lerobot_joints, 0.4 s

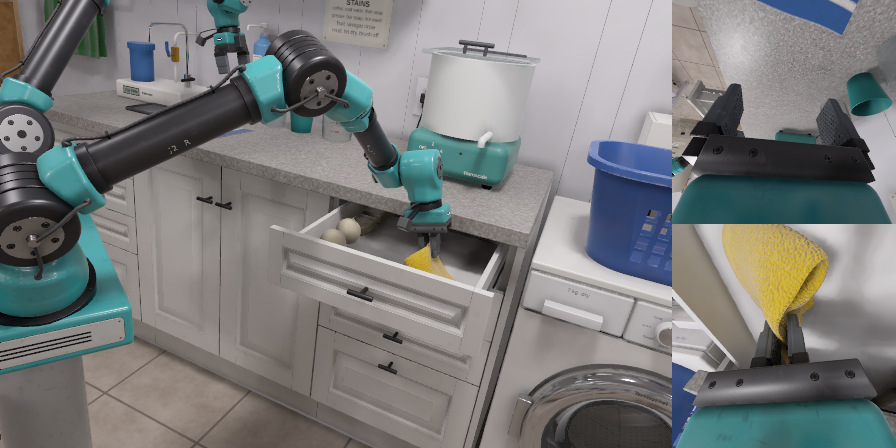R joints -2 57 79 -48 48 3, 787 -288 842, 13 -24 -96, -50 82 -27, 12. L joints 14 27 72 -6 73 -73, 627 508 1122, 12 -21 -97, 86 51 -1, 92. Camera 11 -1024 1325, 52 76 -39, 84 -53 10
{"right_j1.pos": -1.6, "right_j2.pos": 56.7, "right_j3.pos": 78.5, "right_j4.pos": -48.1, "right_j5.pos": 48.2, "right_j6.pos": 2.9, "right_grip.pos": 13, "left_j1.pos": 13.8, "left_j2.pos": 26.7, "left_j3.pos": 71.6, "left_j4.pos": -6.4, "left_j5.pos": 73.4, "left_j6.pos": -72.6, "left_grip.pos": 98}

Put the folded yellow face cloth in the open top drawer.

{"right_j1.pos": -2.8, "right_j2.pos": 57.6, "right_j3.pos": 82.9, "right_j4.pos": -47.2, "right_j5.pos": 44.7, "right_j6.pos": 6.6, "right_grip.pos": 8, "left_j1.pos": 13.8, "left_j2.pos": 26.7, "left_j3.pos": 71.6, "left_j4.pos": -6.4, "left_j5.pos": 73.4, "left_j6.pos": -72.6, "left_grip.pos": 98}
